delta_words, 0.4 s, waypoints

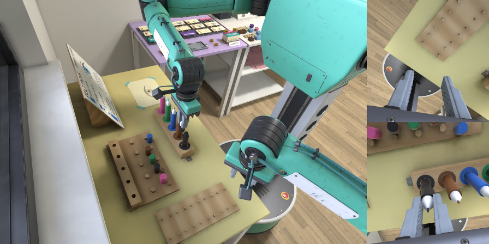R 42 564 534, -1 100 0, -46 0 89, 15. L 202 532 308, 10 98 15, -84 0 54, 40. Base. Camera 733, 6 72 69, 100 -8 0

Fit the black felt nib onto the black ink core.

R right 14 up 3 near 1 tipaway 0 close 15 L right 0 B500500500
